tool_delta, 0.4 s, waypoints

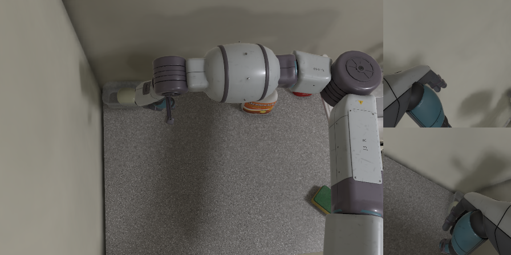R -51 987 479, 38 91 17, -91 34 23, 19, tips 22 38 153, 29 78 155, 5 79 154. L -46 381 -381, 0 100 0, 98 0 -19, 119, tips 21 14 152, 30 -130 154, 6 -130 154. Camera 1151, 3 92 38, 100 -3 0

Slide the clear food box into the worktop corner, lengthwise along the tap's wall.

done
